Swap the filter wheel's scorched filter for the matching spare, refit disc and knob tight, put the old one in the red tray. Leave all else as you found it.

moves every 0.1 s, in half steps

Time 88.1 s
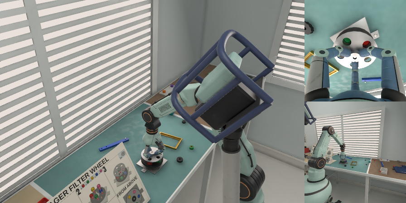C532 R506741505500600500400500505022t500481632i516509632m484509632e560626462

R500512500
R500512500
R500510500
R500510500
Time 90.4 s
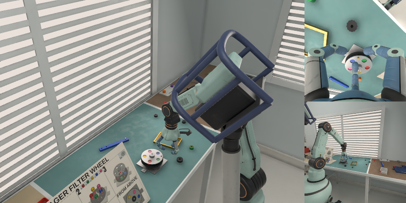C532 R529735507499600499445499417044t500470632i526515633m474515633e574619455

R560508506502422500500
R558516504502424498500
R540524503500446498500
R520530503500470498500
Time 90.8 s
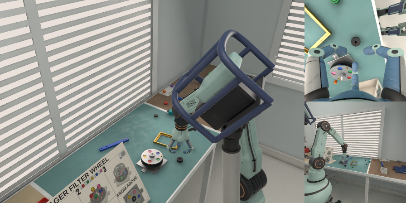C532 R542739508500600500500500400044t500470632i526515633m474515633e577618454

R508522501500488500500
hold
hold
hold
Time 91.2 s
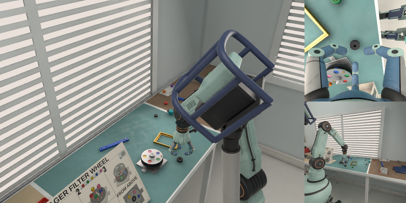C532 R543741508500600500505500400044t500470632i526515633m474515633e576619455

R500514502t500501500
R500530502
R500544500
R498548500
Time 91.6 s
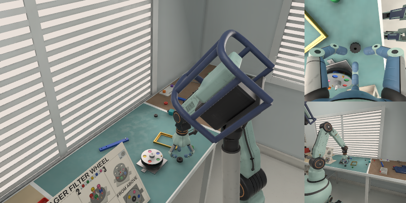C532 R543746508500600500505500400044t500471632i526515633m474515633e574620459

R500540500
R500530500
R500524500
R500520500
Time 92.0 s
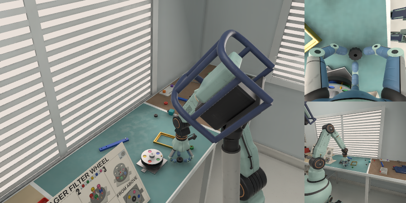C532 R542754508500600500505500400044t500471632i526515633m474515633e571623464

R500510500
hold
hold
Rt500505500i496497500m505497500
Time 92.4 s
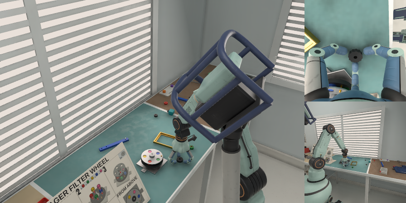C532 R542756508500600500505500400043t500471632i526515633m474515633e570623465

hold
Rt500505500i496497500
Rt500503500i496498500m505497500
Rt500503500i496498500m505497500
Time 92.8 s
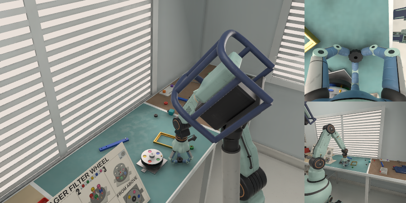C532 R542756508500600500505500400032t500476632i521512633m479512633e570623464

Ri496498500
Rt500499500i498499499m502499499
Rt500501498i495497497m505497496
Rt500504497i492495495m508495494
Rt500506496i491495494m509495494
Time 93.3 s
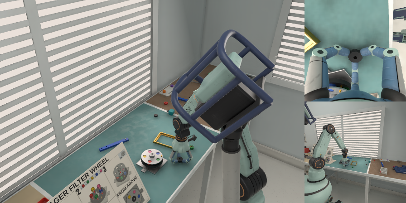C532 R542756508500600500505500400029t500477632i520511632m481510632e570623464

Rm509496495
Rt500505498i492497496
hold
hold
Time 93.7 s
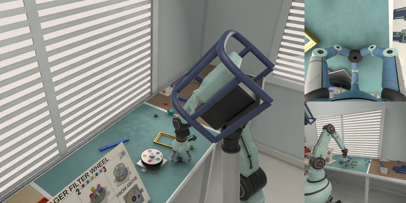C532 R542756508500600500505500400028t500477632i519510632m481510632e570623464

R500484500
R500464500
R500440500
R494424499500496500500
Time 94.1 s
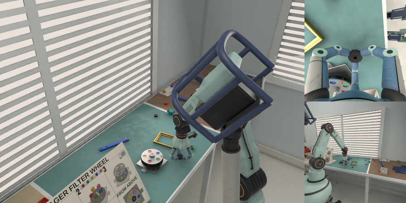C532 R543750508500600500505500400028t500478632i519510632m481510632e573621460

R470420498500486500500
R446432495498478500500
R426460494498470498500
R418486493500466500500
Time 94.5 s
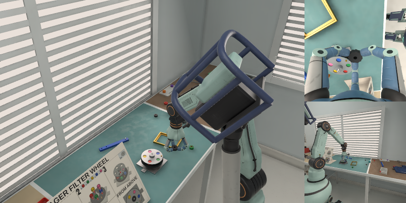C532 R532734507501600500520500402028t500478632i519510632m481510632e575619454

R412498492500464500500
R414500493500462502500
R414500491500464502500
R424502492500468502500
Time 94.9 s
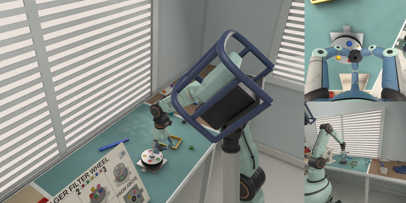C532 R516734506501600500543500410028t500478632i519510632m481510632e567622458

R446510495500478502500
R470518498500488502500
R490514499500494502500
R498504500
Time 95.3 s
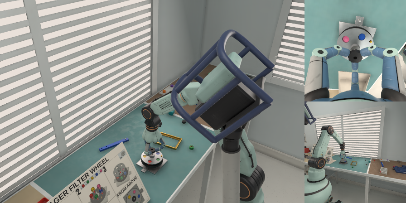C532 R506736505500600500556500417028t500478632i519510632m481510632e562625460

hold
hold
R500500500500498500500
R502502500500490500500
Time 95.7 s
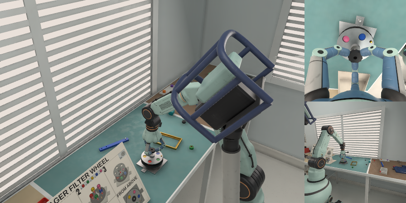C532 R506736505500600500558500418028t500478632i519510632m481510632e562625460

R502504500500482500500
R500506500500486500500
R500508500
R500510500
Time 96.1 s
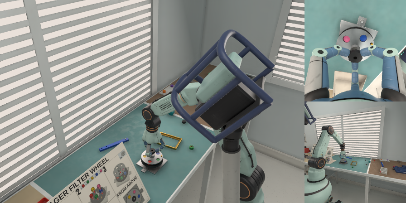C532 R506738505500600500564500423028t500478632i519510632m481510632e562625461

R500510500
R500510500i492496495m508496496
R500508500
hold
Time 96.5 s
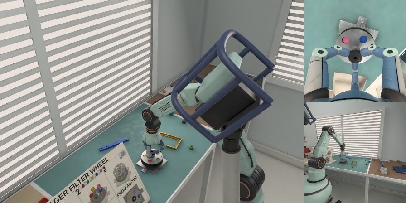C532 R506740505500600500564500423028t500478631i519510631m481510632e561626461

hold
R500502500500546500500
R500502500500592498500
R500502500500610498500
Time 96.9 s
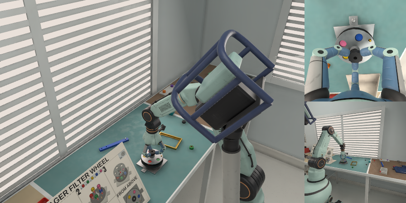C532 R506740504500600500535500406028t500478631i519510631m482510632e561626461

R500502500500612500500
R500502500500610500500
R500502500500612498500
R500502500500612498500
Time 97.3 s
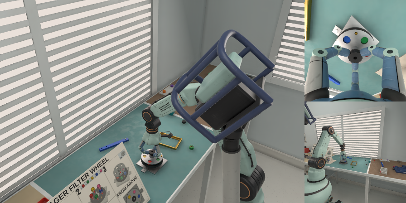C532 R506740505500600500446500416027t500478631i519510631m482510632e561626461

R500502500500612500500
R500502500500612500500
R500502500500612500500i492498496m507494496
R500502500500612500500
